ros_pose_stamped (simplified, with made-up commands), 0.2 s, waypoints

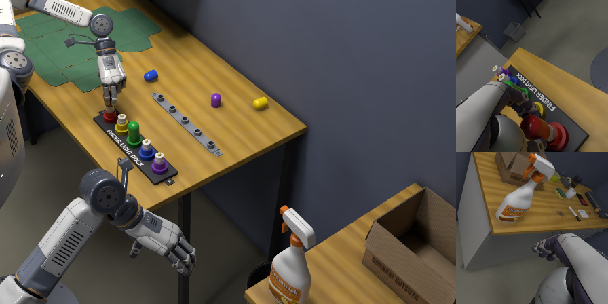R 565 -268 306, 0 0 -100, 100 0 0, 96, tips 15 -12 123, 21 106 124, 4 106 125, -13 107 122, -28 104 102. L 248 468 99, 0 1 -100, -46 89 1, 25, tips 15 -25 124, 24 -65 126, 6 -65 125, -10 -43 56, -22 -42 51. Base. Camera 747 -1085 1393, -5 73 -69, 99 12 5
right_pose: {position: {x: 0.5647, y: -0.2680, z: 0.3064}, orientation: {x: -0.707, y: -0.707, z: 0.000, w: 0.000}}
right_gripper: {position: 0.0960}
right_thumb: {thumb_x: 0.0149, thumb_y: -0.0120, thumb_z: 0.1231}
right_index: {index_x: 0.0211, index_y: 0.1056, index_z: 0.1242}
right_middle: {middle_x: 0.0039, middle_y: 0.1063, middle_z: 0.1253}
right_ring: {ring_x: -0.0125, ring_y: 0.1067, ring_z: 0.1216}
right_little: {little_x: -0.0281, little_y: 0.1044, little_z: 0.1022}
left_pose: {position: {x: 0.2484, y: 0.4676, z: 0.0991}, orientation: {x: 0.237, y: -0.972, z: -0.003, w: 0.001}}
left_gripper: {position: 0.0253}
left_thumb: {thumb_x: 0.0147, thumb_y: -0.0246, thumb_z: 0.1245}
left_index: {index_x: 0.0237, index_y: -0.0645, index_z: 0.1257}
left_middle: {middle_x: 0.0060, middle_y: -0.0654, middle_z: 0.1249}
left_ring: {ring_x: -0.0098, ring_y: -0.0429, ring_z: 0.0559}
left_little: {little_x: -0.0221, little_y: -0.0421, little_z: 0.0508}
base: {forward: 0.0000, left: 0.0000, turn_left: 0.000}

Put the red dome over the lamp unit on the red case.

right_pose: {position: {x: 0.5646, y: -0.2678, z: 0.3066}, orientation: {x: -0.707, y: -0.707, z: 0.000, w: 0.000}}
left_pose: {position: {x: 0.2487, y: 0.4676, z: 0.0982}, orientation: {x: 0.237, y: -0.972, z: 0.001, w: 0.007}}
left_gripper: {position: 0.0107}
left_thumb: {thumb_x: 0.0177, thumb_y: -0.0508, thumb_z: 0.1164}
left_index: {index_x: 0.0215, index_y: -0.0500, index_z: 0.1209}
left_middle: {middle_x: 0.0060, middle_y: -0.0554, middle_z: 0.1219}
left_ring: {ring_x: -0.0099, ring_y: -0.0432, ring_z: 0.0558}
left_little: {little_x: -0.0214, little_y: -0.0413, little_z: 0.0514}
base: {forward: 0.0000, left: -0.0001, turn_left: 0.000}
